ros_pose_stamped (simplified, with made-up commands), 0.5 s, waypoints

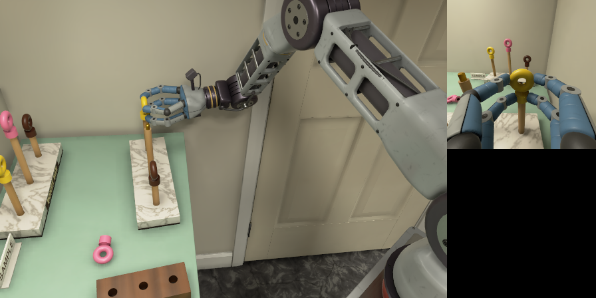R 970 39 169, 48 87 -11, 88 -48 3, 35, tips 20 -24 145, 18 27 146, -18 15 144, -18 -15 144. Base. Camera 261 481 758, 52 -54 -66, -68 -73 6
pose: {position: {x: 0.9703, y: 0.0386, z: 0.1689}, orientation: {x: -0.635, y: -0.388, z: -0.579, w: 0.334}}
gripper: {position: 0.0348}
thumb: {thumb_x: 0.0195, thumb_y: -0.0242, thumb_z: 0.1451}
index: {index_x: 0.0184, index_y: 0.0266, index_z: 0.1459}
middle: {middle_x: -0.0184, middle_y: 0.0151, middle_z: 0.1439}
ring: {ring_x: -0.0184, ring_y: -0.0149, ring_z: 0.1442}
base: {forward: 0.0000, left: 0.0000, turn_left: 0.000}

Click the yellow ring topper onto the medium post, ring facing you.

pose: {position: {x: 0.9695, y: 0.0405, z: 0.1687}, orientation: {x: -0.636, y: -0.388, z: -0.577, w: 0.334}}
gripper: {position: 0.0446}
thumb: {thumb_x: 0.0196, thumb_y: -0.0303, thumb_z: 0.1454}
index: {index_x: 0.0184, index_y: 0.0321, index_z: 0.1462}
middle: {middle_x: -0.0184, middle_y: 0.0216, middle_z: 0.1445}
ring: {ring_x: -0.0184, ring_y: -0.0221, ring_z: 0.1446}
base: {forward: -0.0001, left: -0.0001, turn_left: 0.000}
